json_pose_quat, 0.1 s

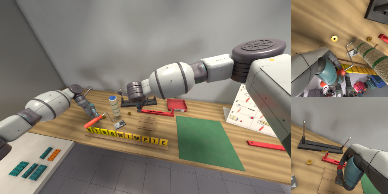R 699 -50 959, 1 2 -100, 85 -52 0, 4, tips 24 39 133, 27 73 135, 9 55 84. L 683 258 926, -75 -66 -6, -5 -3 100, 21, tips 21 -37 153, 29 -77 154, 7 -78 154. Base. Camera 204 -11 1449, 78 -10 -62, -13 -99 0
{"right": {"position": [0.699, -0.050, 0.959], "rotation": [0.006, -0.872, -0.489, -0.012], "gripper": 0.004, "thumb": [0.024, 0.039, 0.133], "index": [0.027, 0.073, 0.135], "middle": [0.009, 0.055, 0.084]}, "left": {"position": [0.683, 0.258, 0.926], "rotation": [0.625, 0.663, -0.303, -0.280], "gripper": 0.021, "thumb": [0.021, -0.037, 0.153], "index": [0.029, -0.077, 0.154], "middle": [0.007, -0.078, 0.154]}, "base": [0.000, 0.000, 0.000]}

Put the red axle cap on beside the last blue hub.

{"right": {"position": [0.712, -0.003, 0.986], "rotation": [0.006, -0.872, -0.490, -0.013], "gripper": 0.000, "thumb": [0.025, 0.043, 0.132], "index": [0.028, 0.069, 0.134], "middle": [0.009, 0.055, 0.081]}, "left": {"position": [0.682, 0.258, 0.926], "rotation": [0.625, 0.663, -0.302, -0.280], "gripper": 0.006, "thumb": [0.026, -0.069, 0.141], "index": [0.029, -0.057, 0.147], "middle": [0.006, -0.067, 0.150]}}
